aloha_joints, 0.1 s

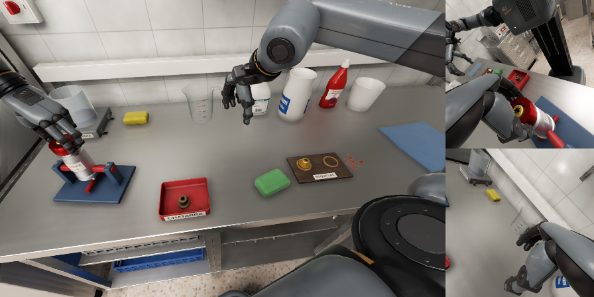R joints 69 104 -50 121 -88 66 -143, 483 -233 233, 0 0 -100, 100 8 0, 67, tips 17 5 124, 27 88 125, 6 88 124, -16 89 121. L joints 89 55 -71 64 134 -105 -96, 591 204 189, -1 0 -100, 67 74 -1, 51, tips 18 -12 124, 27 -80 125, 6 -80 125, -14 -43 56. Torso joints 636. Base. Head -24 46. Camera 123 -31 512, 64 -28 -72, -40 -92 0
[1.546, 0.959, -1.235, 1.123, 2.339, -1.831, -1.668, 0.53, 0.018, -0.012, 0.124, 0.027, -0.080, 0.125, 0.006, -0.080, 0.125, -0.014, -0.043, 0.056, 1.209, 1.815, -0.880, 2.117, -1.542, 1.151, -2.496, 0.69, 0.017, 0.005, 0.124, 0.027, 0.088, 0.125, 0.006, 0.088, 0.124, -0.016, 0.089, 0.121, 0.636, 0.000, 0.000, 0.000, -0.415, 0.802]

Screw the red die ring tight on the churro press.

[1.544, 0.982, -1.235, 1.152, 2.343, -1.784, -1.596, 0.54, 0.018, -0.011, 0.124, 0.027, -0.081, 0.125, 0.006, -0.081, 0.125, -0.013, -0.042, 0.057, 1.207, 1.816, -0.881, 2.116, -1.541, 1.149, -2.498, 0.70, 0.017, 0.004, 0.123, 0.028, 0.088, 0.125, 0.006, 0.089, 0.124, -0.016, 0.088, 0.121, 0.636, 0.000, 0.000, 0.000, -0.412, 0.801]
